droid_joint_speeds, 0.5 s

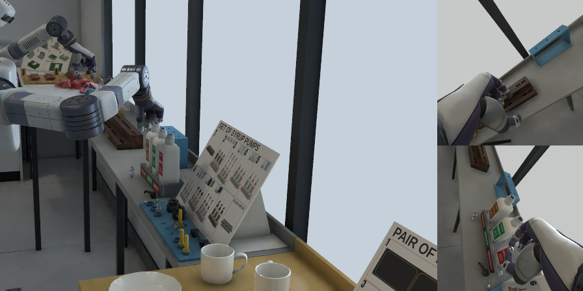R joints 92 59 -79 113 92 -64 6, 514 -168 213, 0 1 -100, 65 76 0, 2, tips 17 34 106, 18 58 108, 6 44 71, -10 41 63, -21 39 57. L joints 116 92 -80 119 90 -88 27, 419 424 314, 0 0 -100, -100 0 0, 23, tips 15 -21 124, 15 -73 126, 6 -43 74, -10 -40 66, -22 -39 59. Torso joints 633. Base. Camera 44 -1988 659, 36 90 -25, 93 -36 4

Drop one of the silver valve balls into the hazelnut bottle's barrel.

[0.10, -0.67, -0.10, -0.46, -0.15, 0.01, 0.24, 0.99, 0.000, 0.000, 0.000, 0.000, 0.000, 0.000, 0.000, 0.000, 0.000, 0.000, 0.000, 0.000, 0.000, 0.000, 0.000, 0.02, -0.02, 0.02, -0.02, 0.01, -0.03, 0.00, 0.76, 0.000, 0.000, 0.000, 0.000, 0.000, 0.000, 0.000, 0.000, 0.000, 0.000, 0.000, 0.000, 0.000, 0.000, 0.000, -0.012, 0.000, 0.000, 0.000]
